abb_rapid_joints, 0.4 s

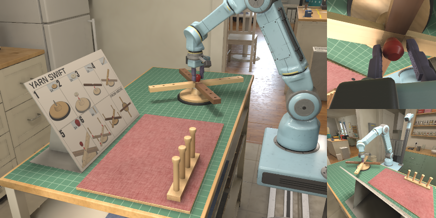R joints -3 21 -23 107 -7 63 -13, 500 -117 99, 0 0 -100, -48 -88 0, 37. Torso joints 454. Base. Camera 152 1213 551, 32 -86 -40, -94 -34 -2
MoveAbsJ [-3.2,21.1,-23.2,107.0,-7.0,63.4,-12.8], vmax, fine, tool0;
g_MoveTo 37.3;
Set_torso [454.3];
Set_base [0.0,0.0,0.0];

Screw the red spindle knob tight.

MoveAbsJ [5.9,18.3,-11.7,109.8,-12.0,61.4,-57.6], vmax, fine, tool0;
Set_base [0.0,0.1,0.0];
